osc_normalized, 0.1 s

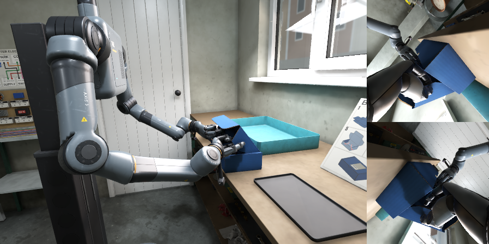R 557 -71 914, 96 26 10, -25 96 -15, 24, tips 17 26 124, 25 66 124, 6 66 124, -13 40 66. L 555 128 910, 97 -21 11, 19 97 14, 0, tips 18 -41 121, 24 -56 124, 6 -53 123, -14 -43 56. Base. Camera 274 -785 1192, 10 97 -23, 99 -12 -6

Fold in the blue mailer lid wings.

[-0.083, -0.019, 0.013, 0.006, -0.018, -0.029, 0.56, 0.000, 0.000, 0.000, 0.000, 0.000, 0.000, 0.000, 0.000, 0.000, 0.000, 0.000, 0.000, 0.000, 0.000, 0.000, 0.000, 0.000, 0.000, 1.00, 0.000, 0.000, 0.000, 0.000, 0.000, 0.000, 0.000, 0.000, 0.000, 0.000, 0.000, 0.000, 0.000, 0.000, 0.000]
